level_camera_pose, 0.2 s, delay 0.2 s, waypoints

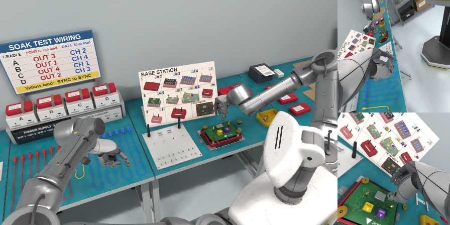R 251 897 1037, 2 100 0, -33 0 94, 31, tips 15 27 134, 25 74 135, 6 75 135, -11 44 71. L -224 767 598, -12 99 -8, -80 -14 -59, 0, tips 27 -85 102, 31 -119 131, 6 -44 70, -11 -41 63. Base. Camera 998, -1 65 76, 100 1 0
R563724509502600500467500594031t500500500i500500500m500500500r500500500 L444692399488599492420486441000t500500500i500500500m500500500r500500500 B500500500

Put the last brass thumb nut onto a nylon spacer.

R568724512500600500433500575032m500499500r500500499 L444692400488599492420485441000m501500499r500501501 B499500500
